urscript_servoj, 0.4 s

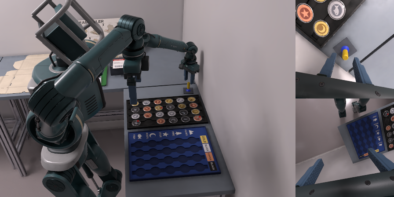R joints 157 36 -112 101 -36 102 -120, 318 -152 518, 0 0 -100, 0 100 0, 110. L joints 86 50 -119 37 -65 70 -157, 527 556 81, 0 0 -100, -65 76 0, 42. Torso joints 456. Base. Camera 437 -905 1059, -9 79 -61, 100 8 -4
servoj([2.7332, 0.6289, -1.9593, 1.7553, -0.6248, 1.7791, -2.1018]) # right
rq_move(0) # right
servoj([1.5020, 0.8705, -2.0761, 0.6384, -1.1281, 1.2145, -2.7348]) # left
rq_move(158) # left
set_torso([0.456])
set_base([0.000, 0.000, 0.0000])

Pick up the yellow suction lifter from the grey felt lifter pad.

servoj([1.3913, 0.8099, -2.0410, 0.5171, -1.0876, 1.1782, -2.7930]) # left
rq_move(185) # left
